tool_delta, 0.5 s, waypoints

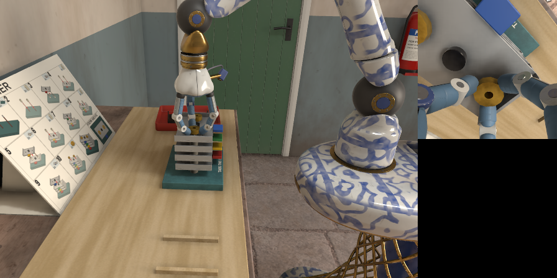R -31 330 717, -1 100 0, 21 0 -98, 23, tips 0 -19 146, 18 10 146, -17 10 146. Base. Camera 487, 1 45 89, 100 -2 0

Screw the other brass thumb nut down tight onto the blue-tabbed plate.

R503500499500500630485t500512495i483490491m514492493 B500500500
